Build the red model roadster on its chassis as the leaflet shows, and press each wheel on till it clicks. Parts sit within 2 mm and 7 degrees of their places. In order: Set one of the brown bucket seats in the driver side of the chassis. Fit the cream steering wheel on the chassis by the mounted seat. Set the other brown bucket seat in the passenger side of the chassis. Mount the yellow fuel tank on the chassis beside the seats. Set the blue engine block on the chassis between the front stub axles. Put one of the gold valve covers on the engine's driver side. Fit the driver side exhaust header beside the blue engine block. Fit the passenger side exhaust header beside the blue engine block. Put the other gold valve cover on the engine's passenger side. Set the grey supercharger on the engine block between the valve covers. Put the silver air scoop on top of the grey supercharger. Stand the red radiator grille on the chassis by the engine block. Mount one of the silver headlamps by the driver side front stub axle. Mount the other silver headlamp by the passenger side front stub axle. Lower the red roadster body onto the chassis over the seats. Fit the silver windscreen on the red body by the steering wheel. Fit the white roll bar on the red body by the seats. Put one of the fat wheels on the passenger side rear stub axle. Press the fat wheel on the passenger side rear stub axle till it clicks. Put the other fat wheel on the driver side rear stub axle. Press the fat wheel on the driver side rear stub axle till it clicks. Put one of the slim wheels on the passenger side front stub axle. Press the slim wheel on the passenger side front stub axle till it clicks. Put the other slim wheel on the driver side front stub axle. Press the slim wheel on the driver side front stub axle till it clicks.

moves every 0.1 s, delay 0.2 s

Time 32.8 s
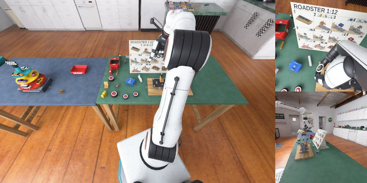C552 R532623418457584468514541590002t521548676i523580678m509563590r485560580l469559573e532540311

R551532485520493493500
R544539486518495490500
R536543488515497489500
R527544490511498490500
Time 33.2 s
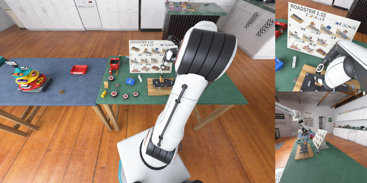C552 R552635414466593488507515599002t521548676i523580678m509563590r485560580l469559573e535536301

R519541493508499491500
R511535495505500493500
R505529496503500495500
R500522498
